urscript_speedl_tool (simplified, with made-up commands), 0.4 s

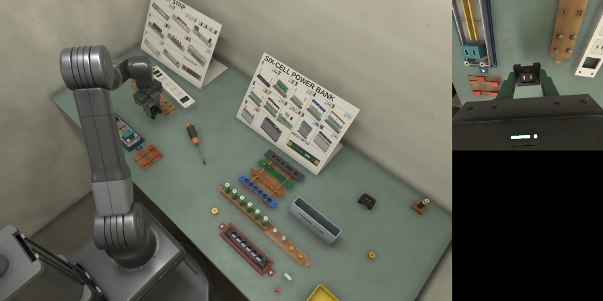R -286 1021 859, 1 100 0, 58 0 82, 43. Base. Camera 1944, 1 84 54, 100 -1 0

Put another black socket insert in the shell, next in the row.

speedl(in_tool([0.168, -0.151, 0.004, 0.00, -0.01, 0.21]), a=5)
rq_move(181)
set_base([0.000, 0.000, 0.000])
